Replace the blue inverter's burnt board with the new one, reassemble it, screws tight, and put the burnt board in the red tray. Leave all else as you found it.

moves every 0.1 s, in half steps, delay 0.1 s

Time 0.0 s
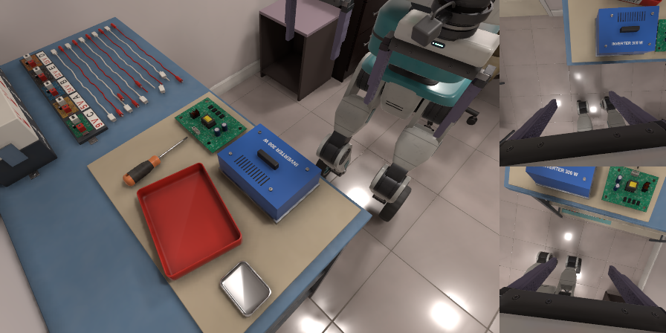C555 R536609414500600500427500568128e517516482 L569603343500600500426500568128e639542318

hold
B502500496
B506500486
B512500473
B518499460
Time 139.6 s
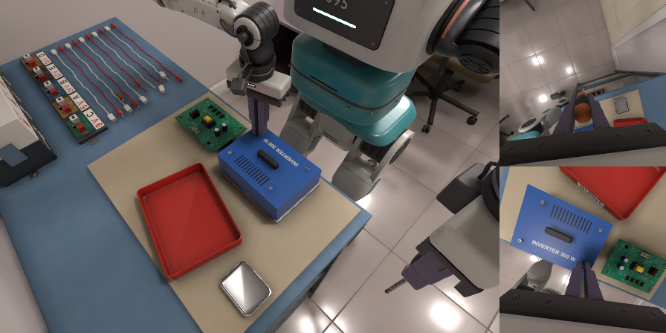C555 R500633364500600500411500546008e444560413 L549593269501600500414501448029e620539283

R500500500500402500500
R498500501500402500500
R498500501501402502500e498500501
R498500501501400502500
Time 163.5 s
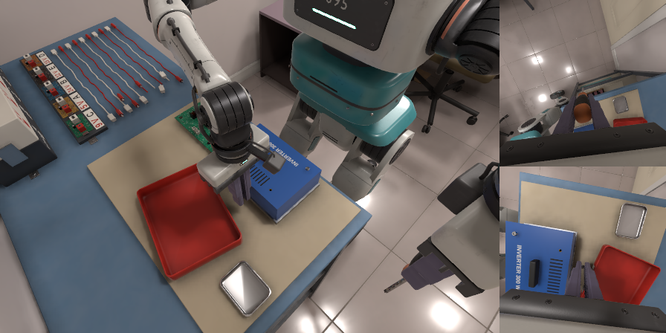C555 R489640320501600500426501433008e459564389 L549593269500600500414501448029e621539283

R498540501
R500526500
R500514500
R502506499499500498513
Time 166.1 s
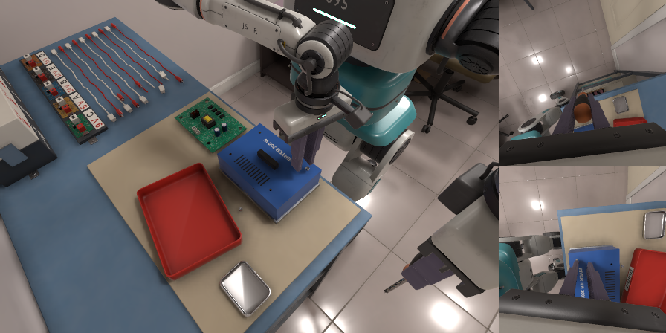C555 R524627334499600500411499454021e467552383 L549593269500600500414501448029e621539283

R505506502499588498500
R500500500499606498500e502482504
R500500500500608500500
R500500500502608499500
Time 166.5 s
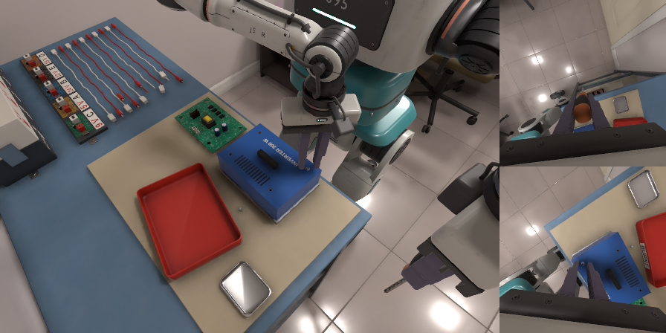C555 R526629335500600499400500509021e468551382 L549593269500600500414501448029e621539283

R499500498501610497500e503482503
R500500500499610498500
R500500500500608500500
R500500500500608500500
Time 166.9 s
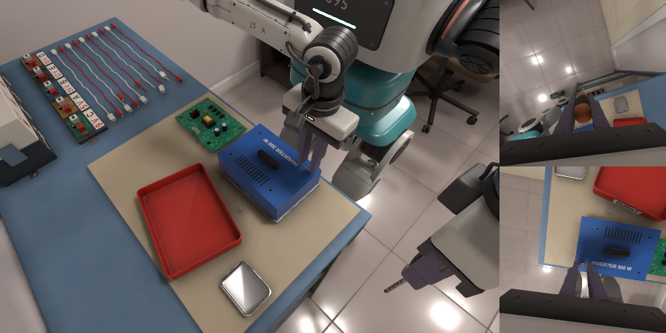C555 R526629335500600500440500580021e469547382 L549593269500600500414501448029e621539283

R500502500500602500500e508478503
R498504501500562500500
R500506500500520500500
R500506500
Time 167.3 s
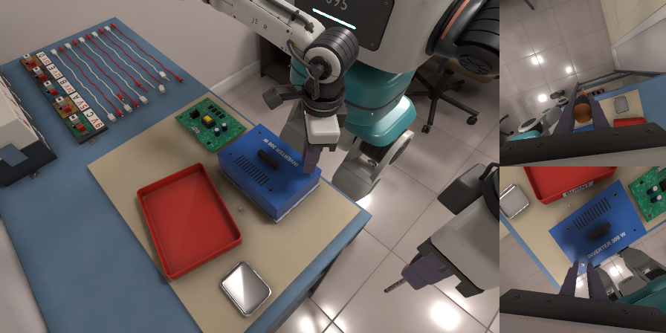C555 R526629335500600500504500600021e471543383 L549593269500600501414501448029e621539283

R500504500500500500500
hold
hold
R500508500
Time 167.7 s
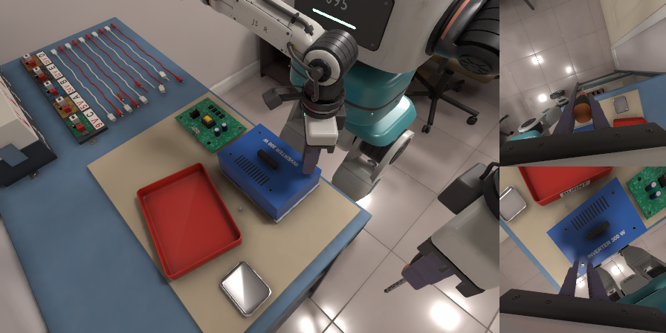C555 R526630335500600500506500600021e471544383 L549593269500600500414501448029e621539283

R500514500
R500514500
R502510499
R503506501
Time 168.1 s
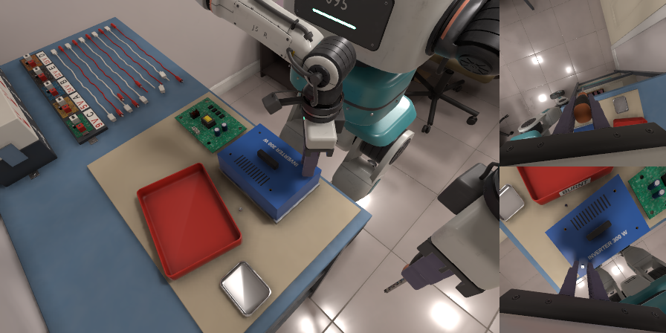C555 R526633335500600500506500600021e471545382 L549593269500600500414501448029e621539283

hold
hold
R498500501500500500479
hold
hold
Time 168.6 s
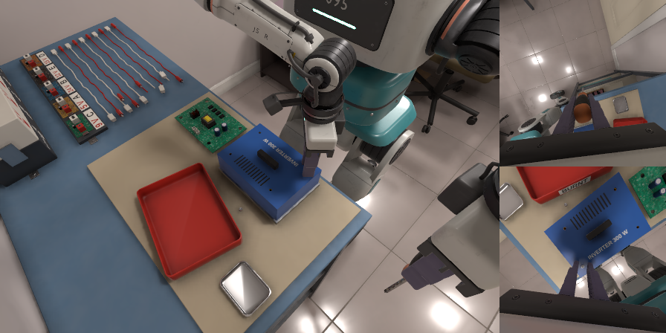C555 R526633335500600500506500600021e471545382 L549593269500600500414501448029e621539283

hold
R500500500500492500500
R500500500500456500500
R500500500500418500500
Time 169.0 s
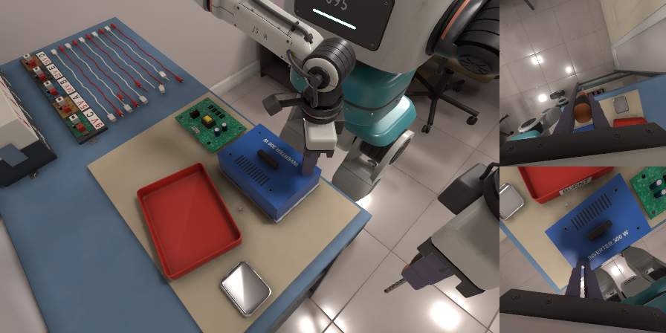C555 R526633335500600500503500600008e471546382 L549593269500600500414501448029e621539283

R500500500500402500500e495516498
R500500500500400500500
R500500500500398500500
R500500500500398500500e497512499
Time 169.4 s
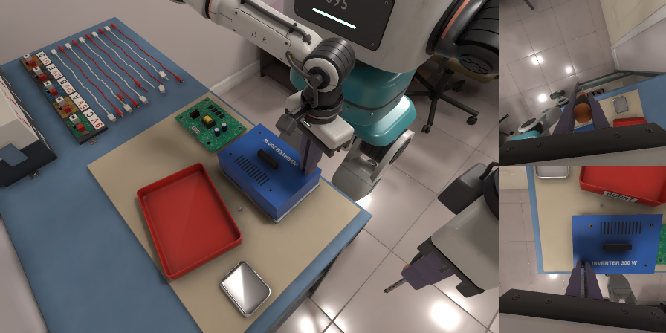C555 R526633335500600500439500579008e469549382 L549593269500600500414501448029e621539283

R500500500500398500500
R500500500500398500500
R500500500500398500500
R500500500500398500500e499510498
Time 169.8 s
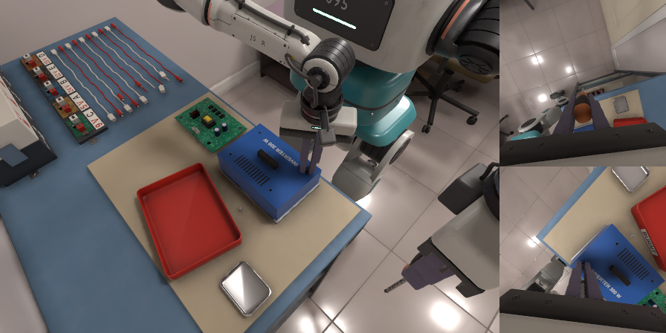C555 R526633335500600500401500512008e468553382 L549593269500600501414501448029e621539283

R500500500500398500500
R500500500498398501500
R500500500500398500500
R500500500500398500500e498504501
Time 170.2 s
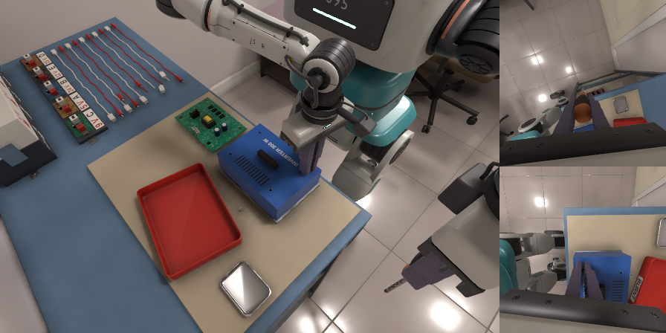C555 R526633335500600500421500439008e467556381 L549593269500600500414501448029e621539283

R500500500500400500500
R500500500498400501500
R500500500498398501500
R500500500500398500500
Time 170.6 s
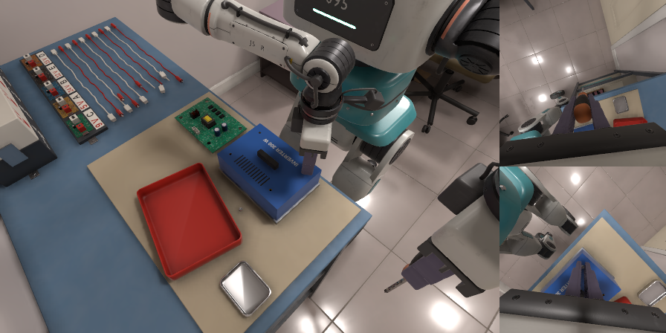C555 R526633335500600500487500401008e467558381 L549593269500600501414501448029e621539283

R500500500500398500500e498504501
R500500500500398500500
R500500500500398500500
R500500500500398500500
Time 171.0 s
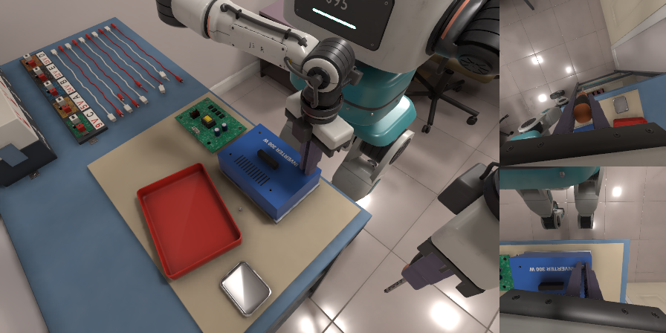C555 R526633335500600500561500421008e467560381 L549593269500600500414501448029e621539283

R500500500498398501500e500500500
R500500500498406501500
R500498500500442500500
R500496500500480500500
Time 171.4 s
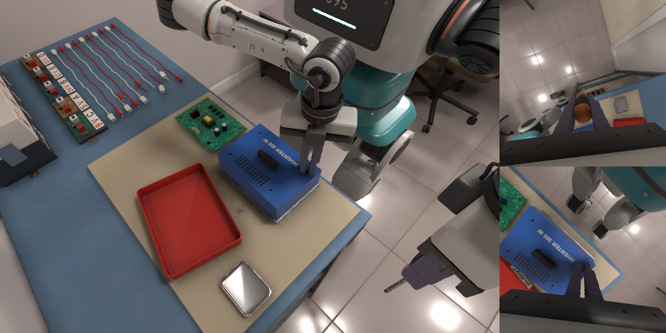C555 R526633335500600500597500477008e467561381 L549593269500600500414501448029e621539283

R500494500
R500494500
hold
hold
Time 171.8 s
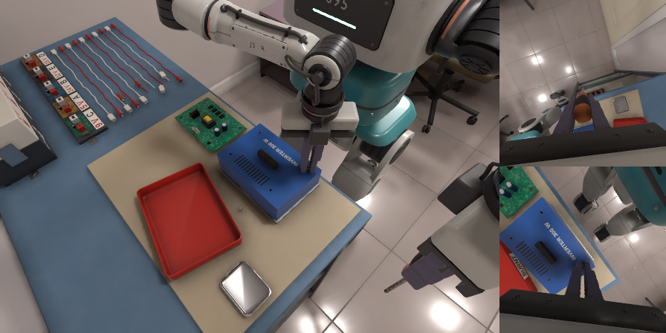C555 R526632335500600499600500494008e467561381 L549593269500600500414501448029e621539283

hold
R500498500500546500500
R500496500500594500500
R500496500500608500500e504488498
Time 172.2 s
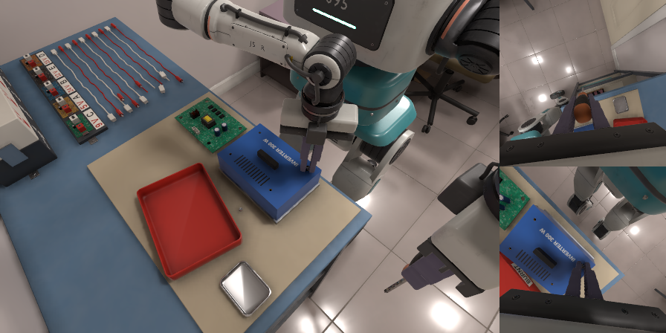C555 R526632335500600499595500469008e467560381 L549593269500600500414501448029e621539283

R500496500500608500500
R500496500500608500500e501484502
R500496500500608500500
R501496502500608500500
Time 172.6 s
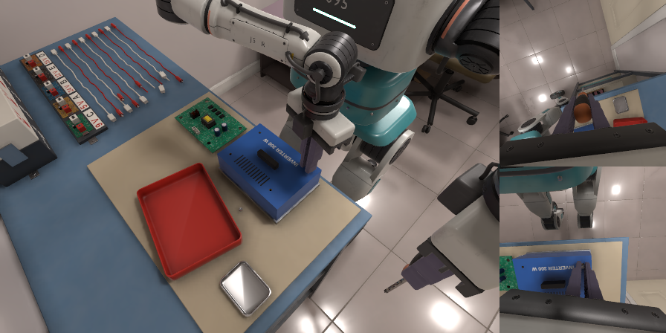C555 R526631335500600500541500409008e467558381 L549593269500600501414501448029e621539283

R501496502502608499500e503484501
R500496500502608499500
R497494499501602502500
R492488491500566500500
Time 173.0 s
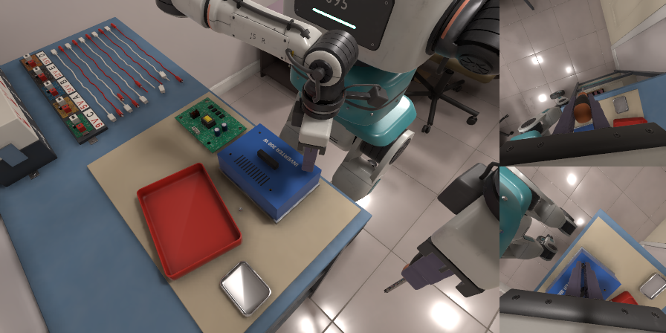C555 R526630335500600501461501408008e468555381 L549593269500600500414501448029e621539283

R482480478500526500500
R464478457500514500500
R449480437500514500500
R440490428500516500500e508500494
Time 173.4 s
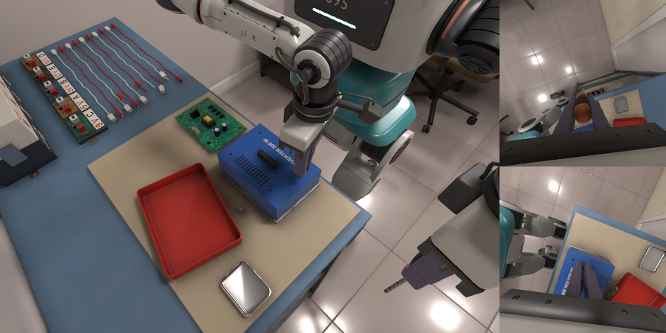C555 R520626328500600501439501420008e468553382 L549593269500600500414501448029e621539283

R438502427498518501500e514506487
R440520428498516501500e517520484
R445542433498516501500e522530480
R456562443496514502500
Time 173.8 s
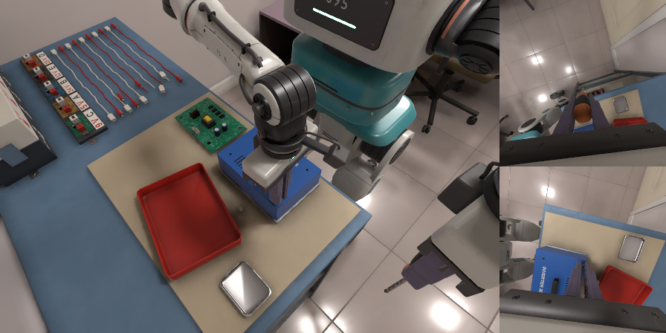C555 R507628312501600502430502429008e471556379 L549593269500600500414501448029e621539283

R466578456496508502500
R480578474498504501500
R491570489498502501500
R497550497
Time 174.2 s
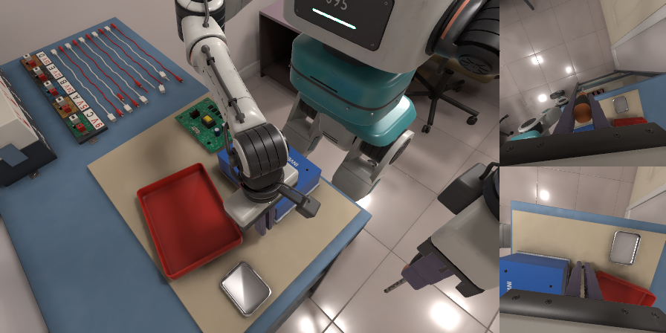C555 R500644304501600501425501434008e476566375 L549593269500600500414501448029e621539283

R502528499
R502514499
R500506500500500500513
hold
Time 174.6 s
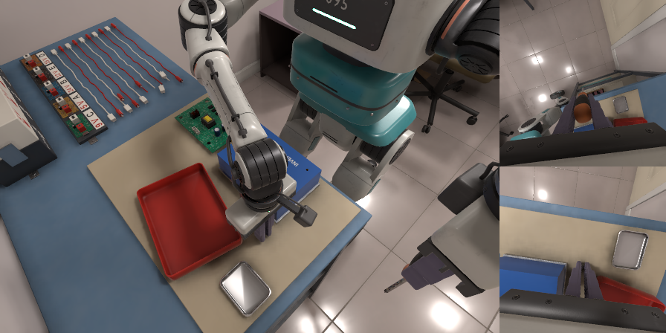C555 R500650304500600500425500434008e476570374 L549593269500600500414501448029e621539283

hold
hold
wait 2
R500490500
R500476500e497480499
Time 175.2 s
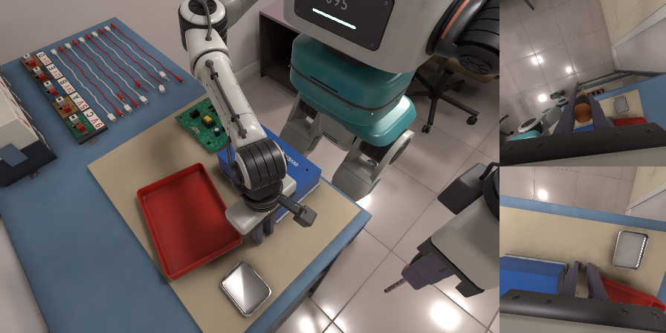C555 R500650304500600500425500434021e476570374 L549593269500600500414501448029e621539283

R500454500
R500438500
R500426500
R500424504500500500519
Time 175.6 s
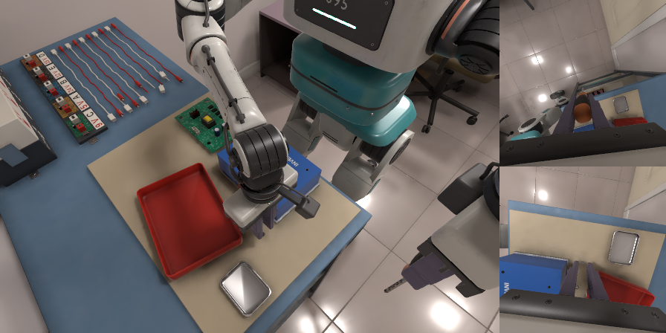C555 R500641304500600500425500434021e475565375 L549593269500600500414501448029e621539283

R503434531e476456519
R507448560e455456537
R507464582
R511478596
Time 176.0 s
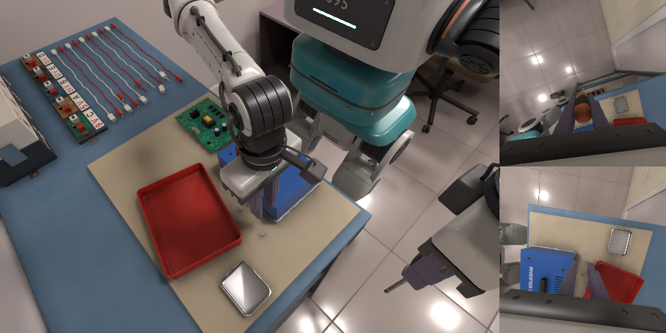C555 R501626311500600500425500434035e470555380 L549593269500600501414501448029e621539283

R512488604
R512498604
R509512590e463492546
R506522569
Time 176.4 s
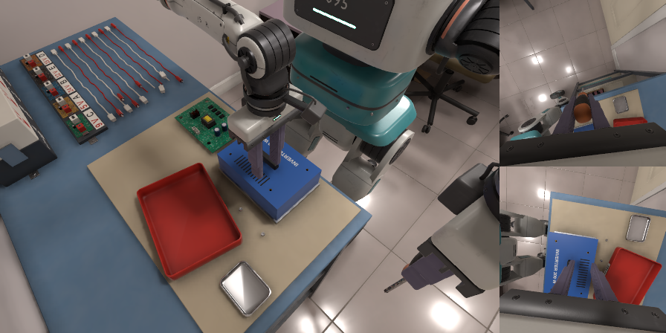C555 R503623333500600499425499434040e457551393 L549593269500600501414501448029e621539283

R505522537
R503516512
R501510502
R500506500
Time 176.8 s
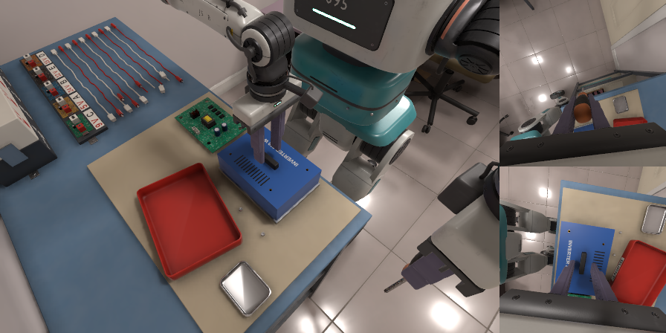C555 R504626342500600500425500434040e454552397 L549593269500600500414501448029e621539283

hold
hold
hold
R500508500501502502500
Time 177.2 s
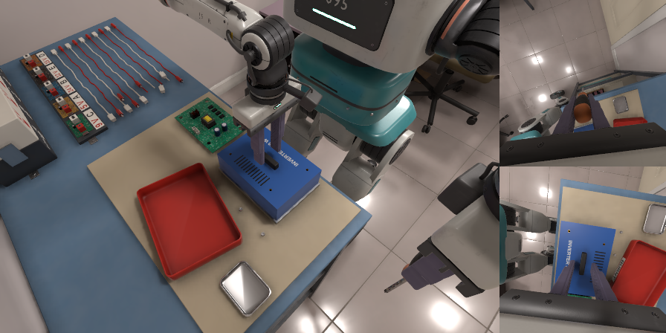C555 R504627342500600500425500434040e454552397 L549593269500600500414501448029e621539283

R502516499
R501522497
R499524498
R500516500
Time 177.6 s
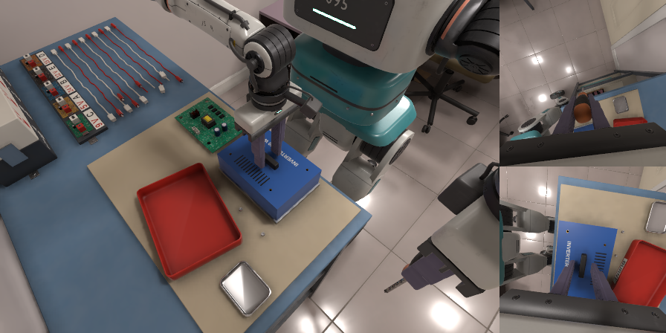C555 R504631342499600500425500434040e454554396 L549593269500600500414501448029e621539283

hold
hold
R500500500500500500460
hold
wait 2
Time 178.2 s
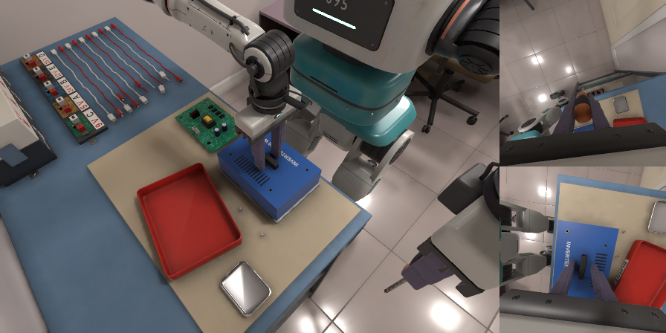C555 R504632342500600500425500434040e454555396 L549593269500600500414501448029e621539283

hold
hold
hold
hold
R500486500
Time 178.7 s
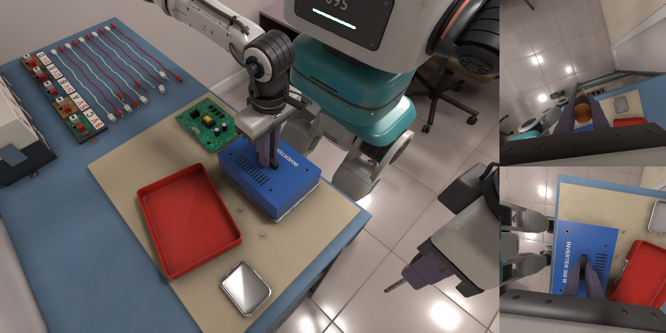C555 R504632342500600500425500434014e454555396 L549593269500600500414501448029e621539283

R500470500
R500450500
R500436500
R500428500e504462509
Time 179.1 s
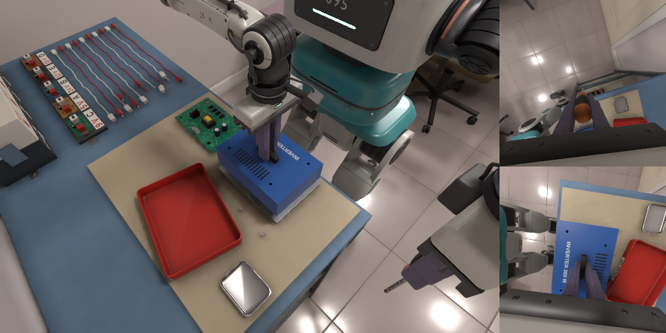C555 R504625342500600501425500434014e454552397 L549593269500600501414501448029e621539283

R494432502e503462512
R466450513e486476532
R435470526e468494553
R413486536e459506570
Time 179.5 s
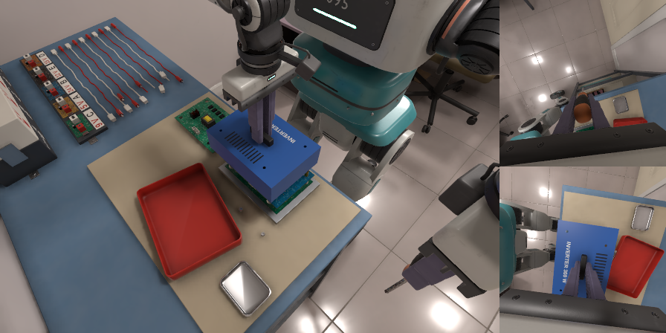C555 R499612344500600500425500434014e453545401 L549593269500600501414501448029e621539283

R404496540e459512577
R399504539e464514577
R399508539e469518574
R402510540e475516574
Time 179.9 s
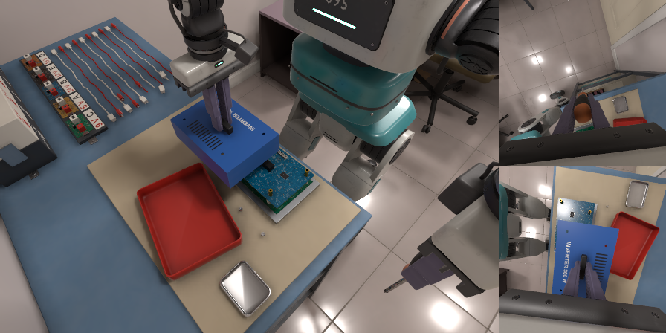C555 R478612353500600500425500434014e445548417 L549593269500600500414500448029e621539283

R402510540e482516569
R401512539e486518563
R401516539e490518557
R402518540e492518558
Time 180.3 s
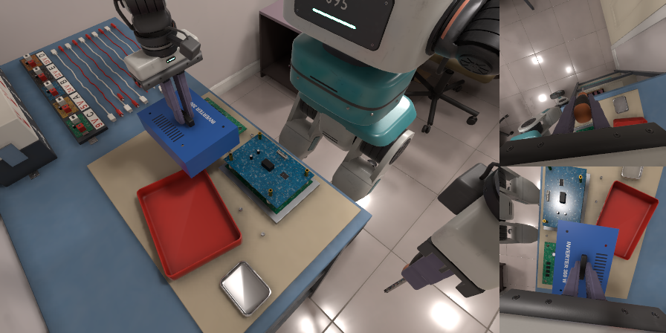C555 R456615362500600500425500434014e440552433 L549593269500600501414501448029e621539283

R404520540e496518550
R412526534e497518538
R427536527e498520525
R459552516e498520516
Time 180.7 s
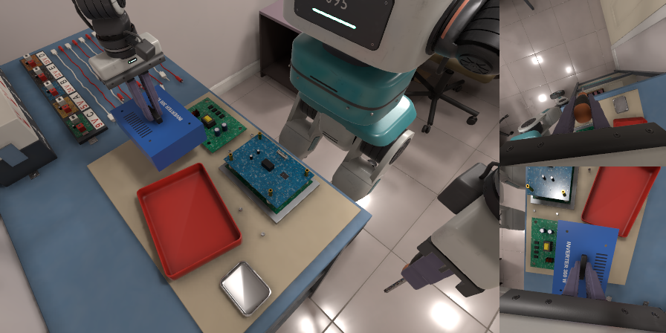C555 R435621370500600500425500434014e439556444 L548593269500600500414501448029e621539283

R487560506
R500542500
R502520499
R502506499
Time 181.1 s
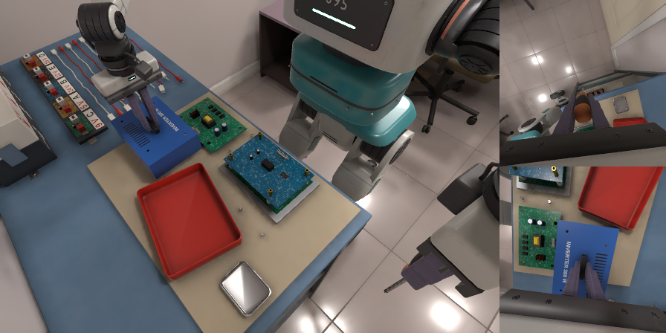C555 R432632371500600500425500434014e439561446 L548593269500600501414501448029e621539283

R502502499
hold
hold
hold
R500502500
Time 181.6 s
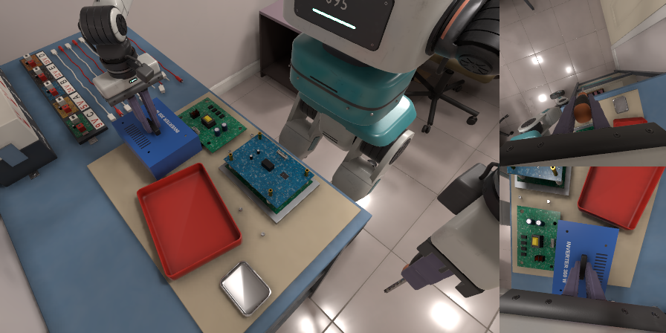C555 R432632371500600500425500434014e439561446 L549593269500600500414501448029e621539283

R500508500499498498500
R500514500
R500516500500500500526
R500510500
